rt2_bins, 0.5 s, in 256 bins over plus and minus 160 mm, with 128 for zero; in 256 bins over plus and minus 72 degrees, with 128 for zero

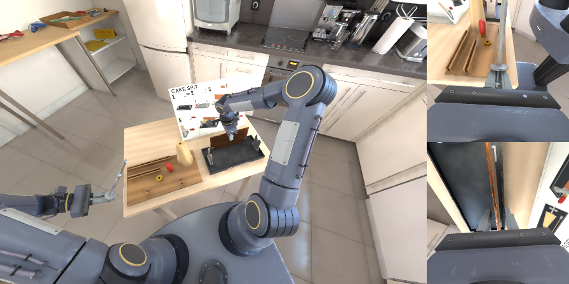R 477 -272 851, -1 -17 -98, 100 -1 -1, 30. L 355 320 831, -1 -88 -47, -100 1 0, 9. Base. Camera 42 -24 1474, 55 -20 -81, -34 -94 0

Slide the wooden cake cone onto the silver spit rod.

0 118 154 175 132 119 113 93 128 128 128 128 128 128 255 128 128 128
